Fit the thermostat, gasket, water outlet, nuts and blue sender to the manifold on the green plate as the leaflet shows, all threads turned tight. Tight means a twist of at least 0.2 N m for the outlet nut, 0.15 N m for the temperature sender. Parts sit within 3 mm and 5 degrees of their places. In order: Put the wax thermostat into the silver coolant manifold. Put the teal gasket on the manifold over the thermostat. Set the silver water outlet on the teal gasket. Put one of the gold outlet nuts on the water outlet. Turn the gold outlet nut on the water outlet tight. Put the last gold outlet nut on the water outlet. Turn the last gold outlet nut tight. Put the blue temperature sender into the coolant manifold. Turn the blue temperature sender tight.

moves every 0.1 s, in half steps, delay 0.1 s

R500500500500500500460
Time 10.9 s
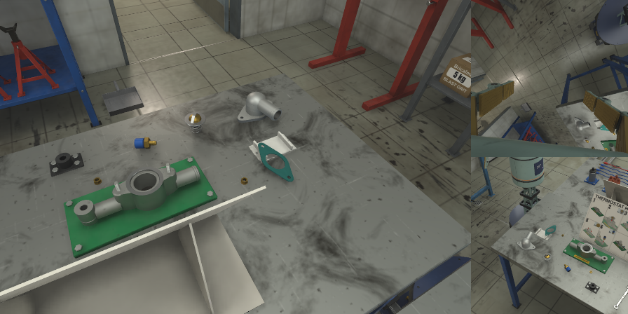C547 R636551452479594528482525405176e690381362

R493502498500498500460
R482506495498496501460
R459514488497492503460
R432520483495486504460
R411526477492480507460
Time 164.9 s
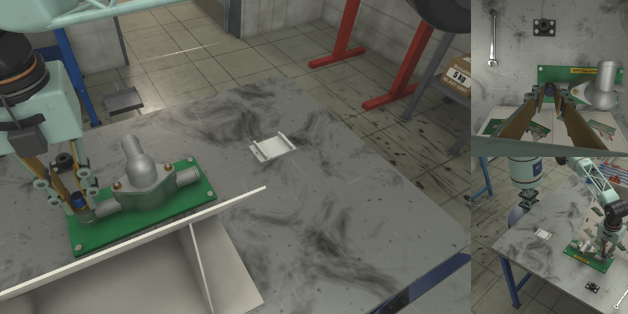C547 R431616331499600501597501522024e549517328

R499500498498586501500
R499500498498586501500
R499500498498586501500
R500500500498584501500
R500500500498584501500
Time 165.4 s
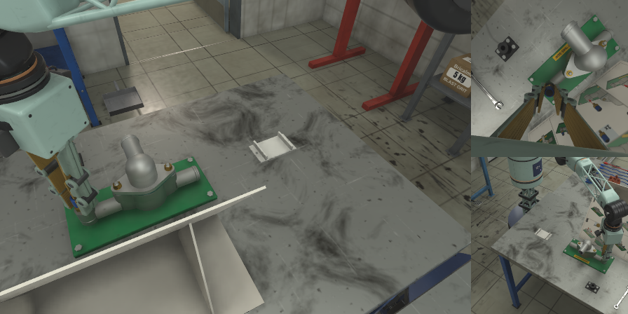C547 R431616331499600501585501447024e549517328

R500500500497586503500
R499500498497576503510
R499500498498544501500
hold
hold
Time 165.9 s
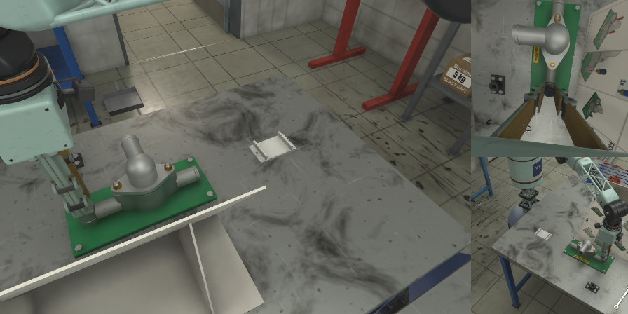C547 R431616331499600500542501409034e549516328

R501500502500490500500
R499500502500460500500
R500500500500430500500
R500500500501414502500
R500500500501412502500
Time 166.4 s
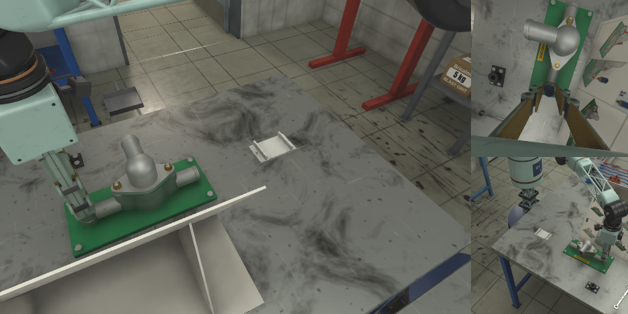C547 R431616331499600500570501428034e549515328

R500500500502414499500
R500500500502416499500
R499502498502414499500
R500498500500414500500
R500502500500414500500
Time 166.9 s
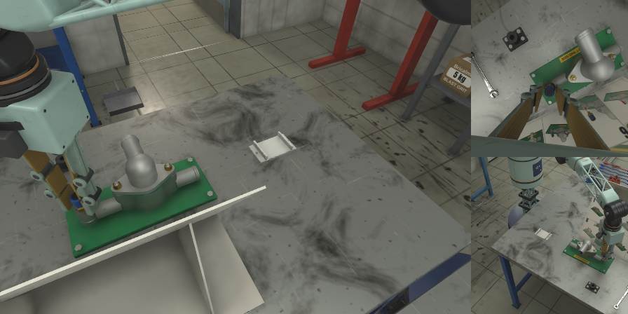C547 R431615331498600500600502498034e549515328

R500500500502414499500
R500498500502414499500
R500502500502414499500
R501502502500416500500
R500498500500416500500
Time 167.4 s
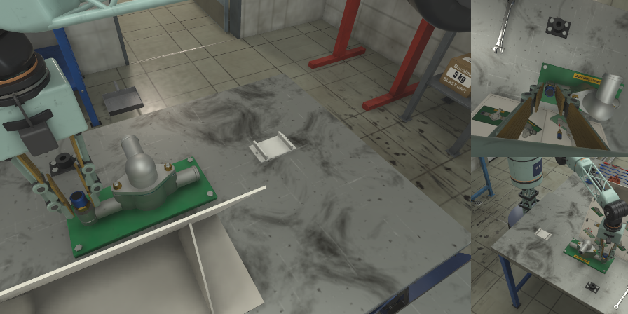C547 R431616331499600500572501569034e549516328

R500500500502414499500
R500502500502414499500
R500498500502414499500
R500500500500416500500
R499500498500416500500
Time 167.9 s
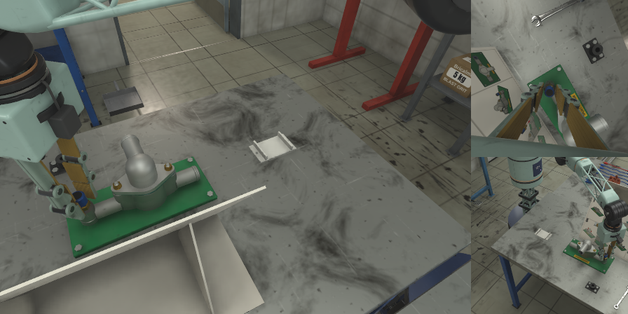C547 R431616331499600500504500600034e549517328

R500498500501414502500
R500500500502414501500
R502498499502414499500
R500502500502416499500
R500502500502416499500
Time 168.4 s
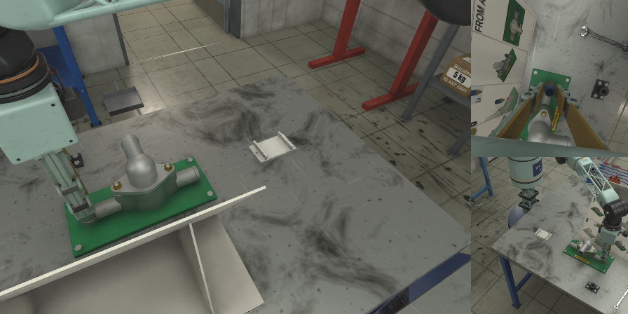C547 R431616331499600500433499574034e549516328

R500498500500414500500
R498500501500414500500
R501502502502416499500
R500498500502416501500
R499500498501414502500
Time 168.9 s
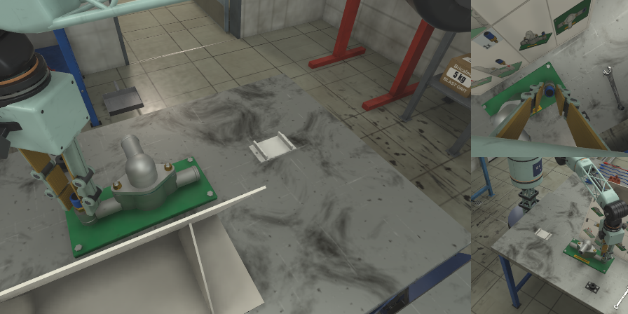C547 R431616331499600500400499506034e549516328

R500502500500414500500
R501500502502416499500
R500500500502414499500
R500500500502414499500
R500500500500430500500
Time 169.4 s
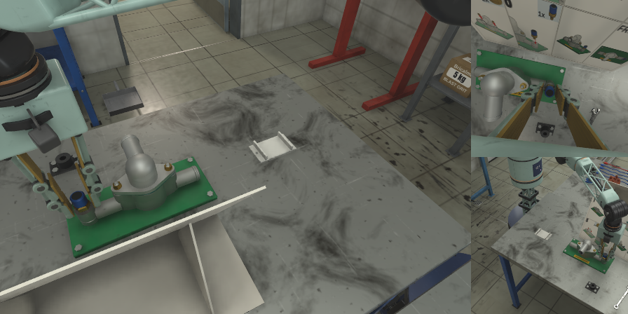C547 R431616331499600500425499434034e549515328

R500502500500464500500
R500498500500490500500
hold
R500500500500502500466
R500500500
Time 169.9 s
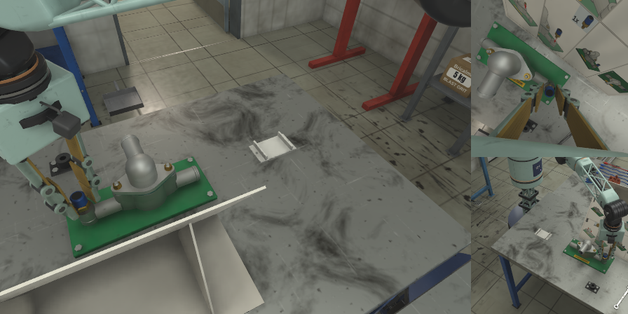C547 R431616331499600500443499418034e549516328

hold
hold
hold
hold
hold
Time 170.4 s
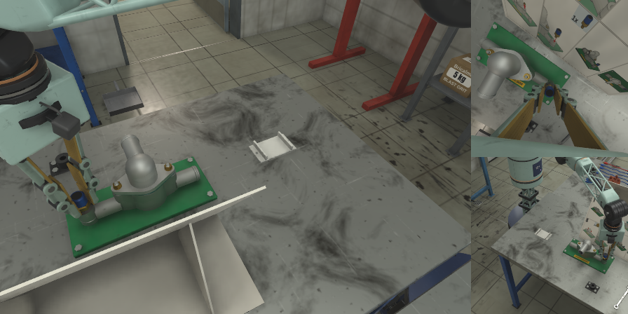C547 R431616331499600500442499418024e549516328

hold
R500500500500534500500
R500500500498568501500
R500500500498586501500
R500500500498584501500
R500500500498584501500
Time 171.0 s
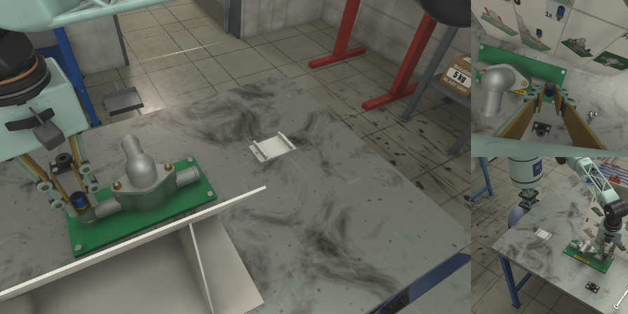C547 R431616331499600501412499453024e549516328

R500500500498586501500
R500500500498586501500
R500500500498586501500
R500500500498586501500
R500500500498586501500
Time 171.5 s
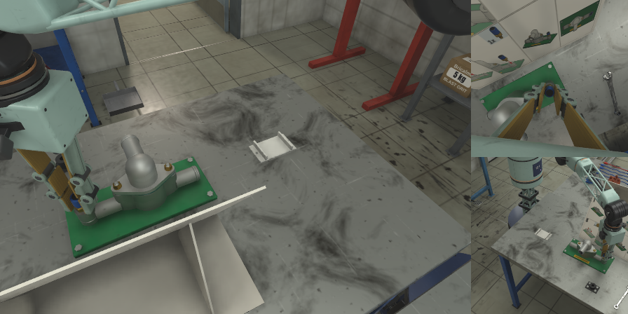C547 R431616331499600501404499528024e549517328

R500500500498586501500
R500500500498584501500
R500500500498584501500
R500500500498586501500
R500500500497586503500
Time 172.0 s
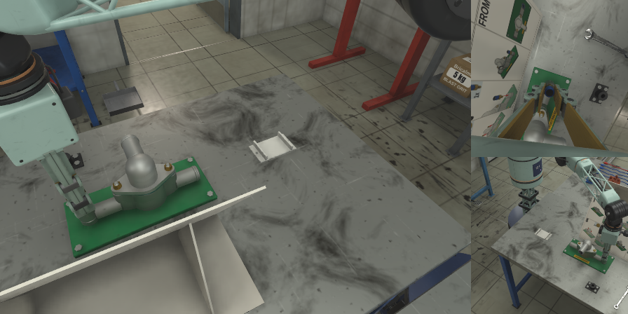C547 R431616331500600501458499591024e549519328

R500500500497586503500
R500500500498586501500
R500500500498584499500
R500500500498586501500
R500500500498586501500
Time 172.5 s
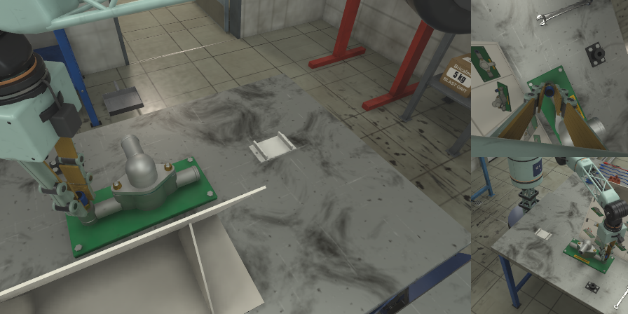C547 R431616331499600501526500597024e549516328

R500500500498586501500
R500500500496584501500
R500500500496586501500
R500500500496586501500
R500500500498586501500
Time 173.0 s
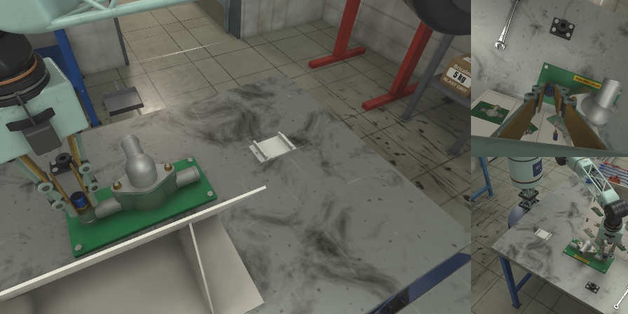C547 R431616331499600501586500551024e549517328

R500500500498584501500
R500500500498584501500
R500500500497586503500
R500500500497586503500
R500500500498586501500
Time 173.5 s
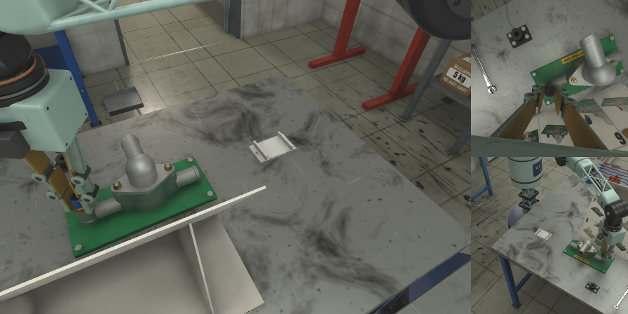C547 R431616331499600500597501476024e549516328

R500500500498586501500
R500500500498586501500
R500500500498586501500
R499500498498574501510
R500500500498544501500
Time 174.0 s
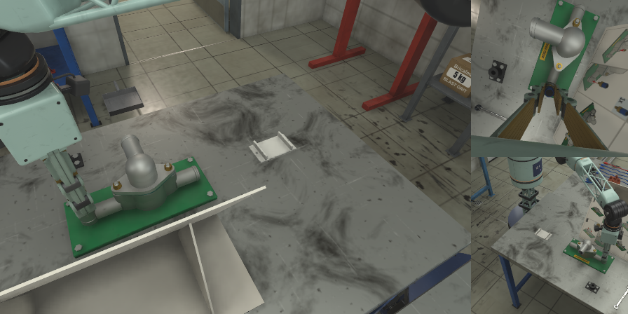C547 R431616331498600501553501415024e549515328

hold
hold
R500500500500488500500
R499500498500458500500
R499502498500428500500
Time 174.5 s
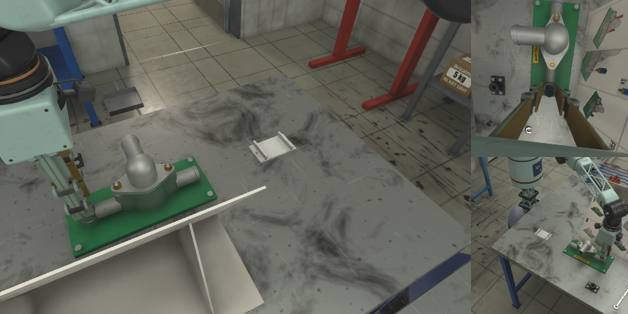C547 R431616331498600500547501412034e549515328

R500502500502416499500
R500500500502414499500
R500498500500414500500
R500500500500414500500
R501500502502414499500
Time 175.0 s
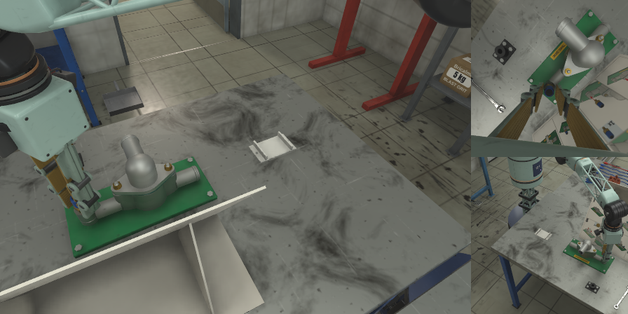C547 R431616331499600500595501468034e549516329

R500500500502414499500
R500500500500414500500
R500500500500416500500
R500500500502416499500
R499500498502416499500
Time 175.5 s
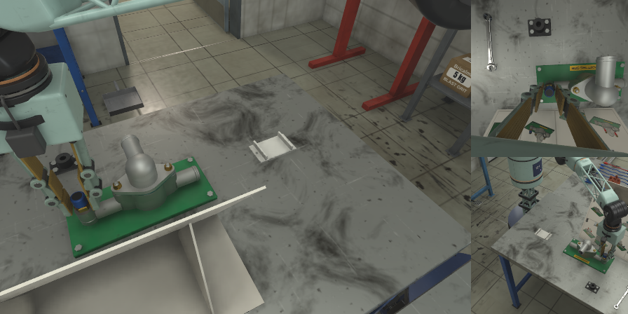C547 R431616331499600500590501543034e549517329

R500500500502414499500
R500500500500414500500
R500498500500414500500
R500500500500414500500
R500500500502416501500
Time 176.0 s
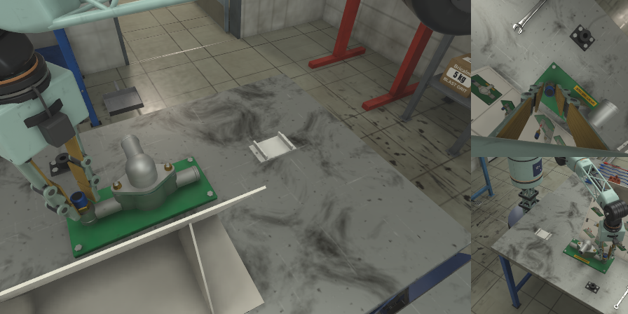C547 R431616331499600500534501594034e549518329

R500500500502416501500
R500498500502414499500
R500502500502414499500
R500502500500414500500
R502498499500416500500
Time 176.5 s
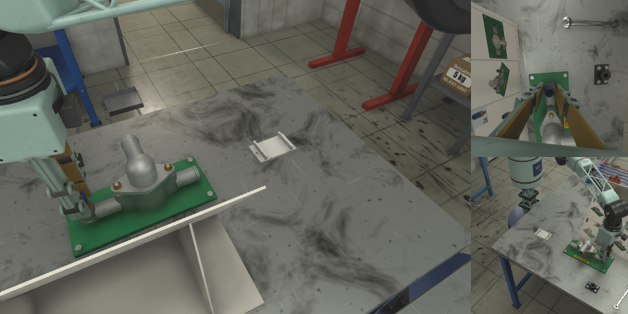C547 R431616331499600500458499591034e549516328

R499500502502416499500
R500502500502414499500
R500500500500414500500
R500500500500414500500
R500498500501426502500
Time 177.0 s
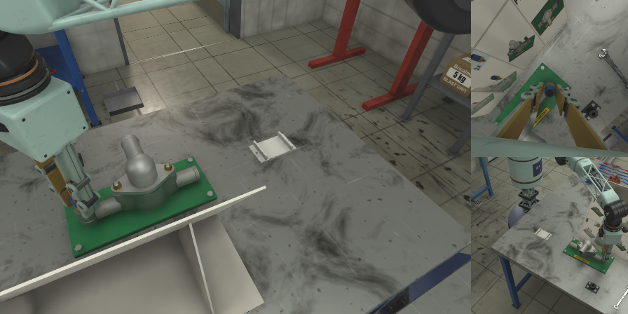C547 R431616331499600500407499536034e549517328

R499500498502456501500
R500498500
hold
R501500502500502500466
hold
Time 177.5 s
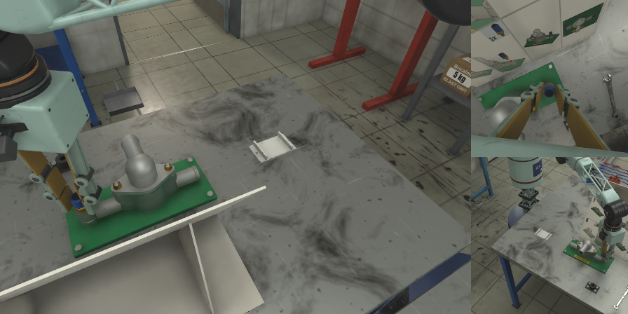C547 R431616331498600501400498509034e549515328

hold
hold
hold
hold
R500500500500510500500
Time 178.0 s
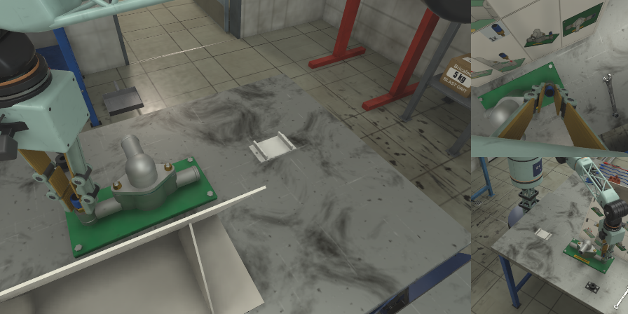C547 R431616331498600501400498509024e549515328

R500502500498540499500
R500502500498568499500
R500502500498582501500
R500502500498584501500
R500502500498584501500
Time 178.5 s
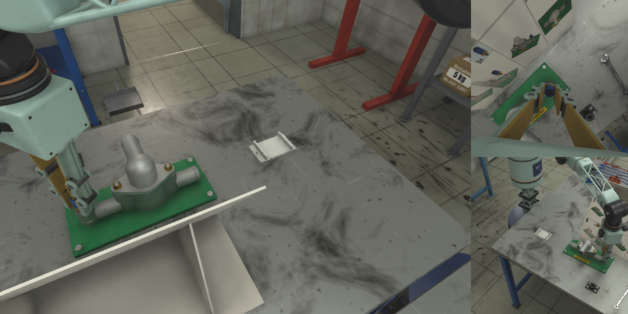C547 R431616331498600501416498555024e549516328

R500500500498584501500
R500502500498584501500
R500502500496584501500
R500502500496584501500
R500502500496584501500
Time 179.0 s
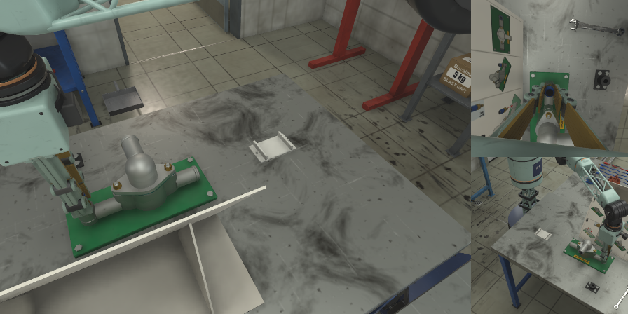C547 R431616331499600501477499597024e549516328

R500502500498584501500
R500502500498584501500
R500502500496584501500
R500502500496584501500
R500502500496584501500
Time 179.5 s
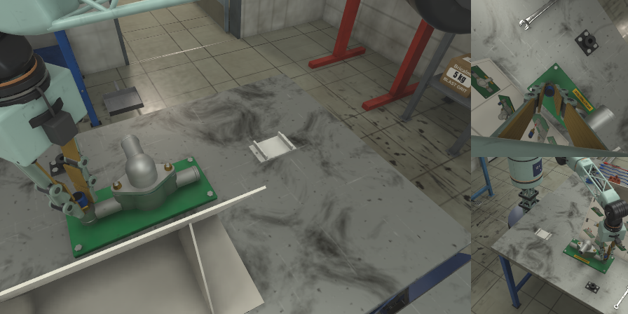C547 R431616331499600501550500587024e549516328

R500502500496584501500
R500502500496582501500
R500502500496582501500
R500500500496584501500
R500500500496584501500
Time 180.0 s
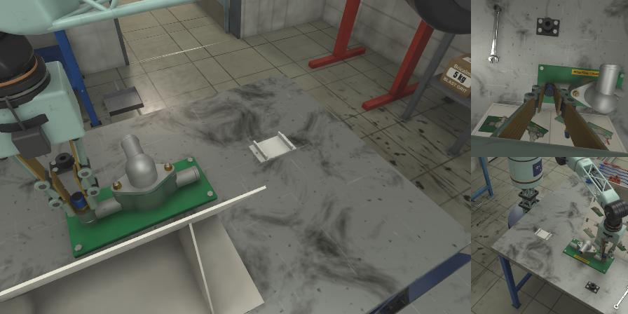C547 R431616331499600501596501529024e549517328

R500500500496584501500
R500500500498584501500
R500500500498584501500
R500500500498580501500
R500500500498556501500
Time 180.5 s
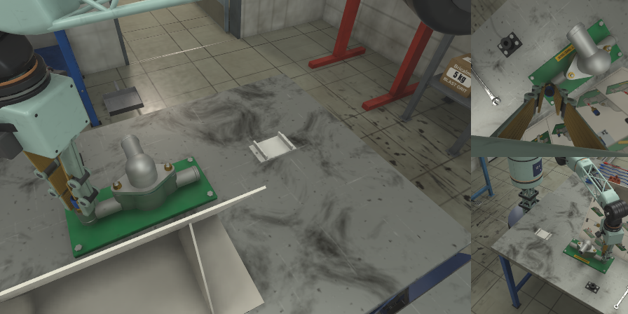C547 R431616331499600500590501456025e549517328

R499502498498528501500
hold
hold
R499502498500506500519
hold
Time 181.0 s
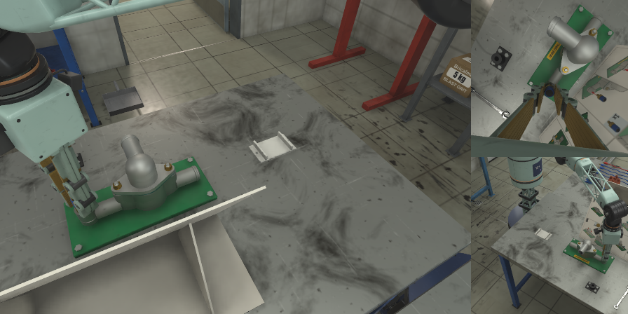C547 R431616331499600500582501442026e549516328

hold
R500500500
hold
hold
hold
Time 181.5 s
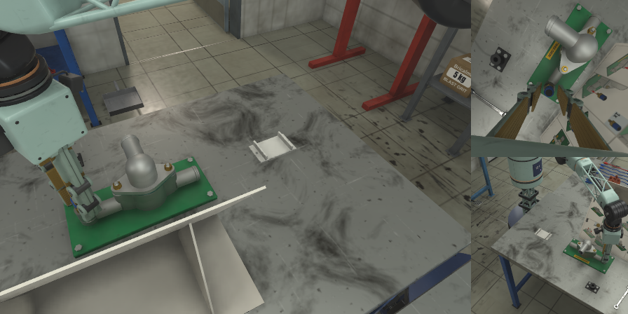C547 R431616331499600500580501441045e549516328

hold
R500488500
R498476501499498502500
R502466499500498506500
R508468500499496511500
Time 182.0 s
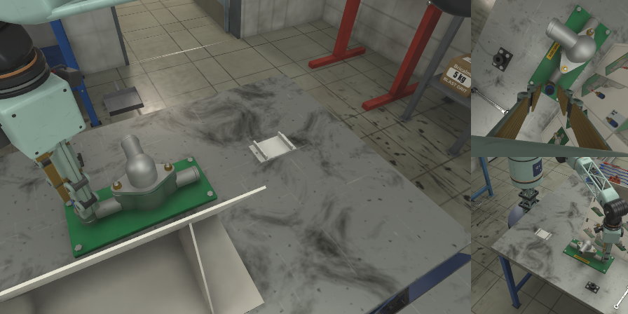C547 R431613331497600500581502441045e550509329

R510468499498496515500
R513466500499496517500
R517464501498496520500
R523462499498494521500
R527460500499496525500
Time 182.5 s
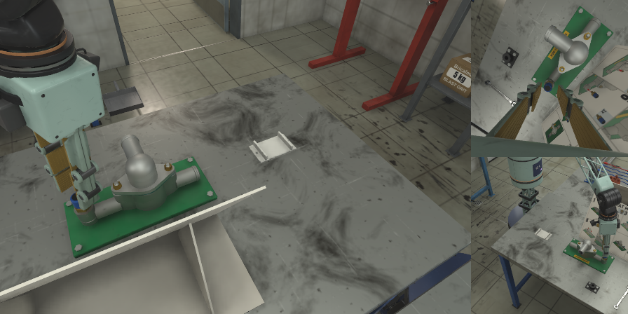C547 R435605331481598498582514444045e559476329

R533458498500496527500
R539454498501496529500
R544450501503496530500
R546448499504496534500
R546452499506498532500
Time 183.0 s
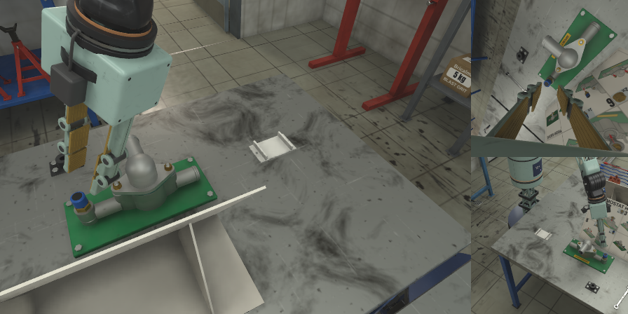C547 R444593331454589498576538448045e576445329

R538458501506498525500
R523474499505498515500
R508490500502500506500
hold
hold
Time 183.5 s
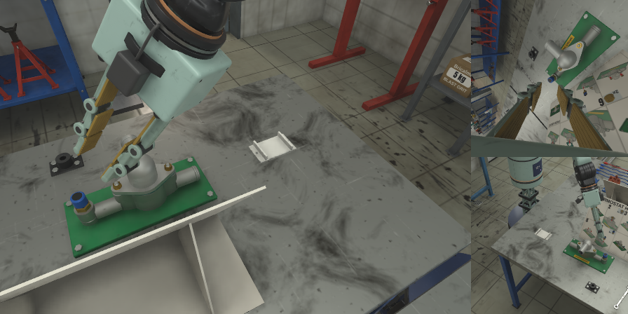C547 R450587331442581500570550449045e584435328

hold
hold
hold
hold
hold
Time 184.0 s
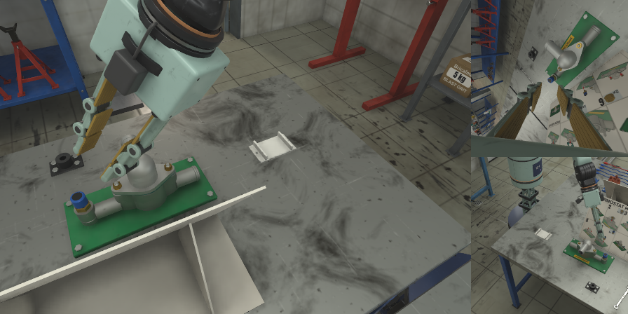C547 R450587331442582500570550449045e583435328

hold
hold
hold
hold
hold
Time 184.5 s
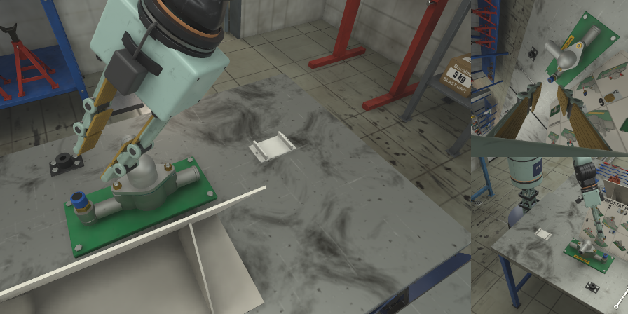C547 R450587331443582500570550449045e583435328

done
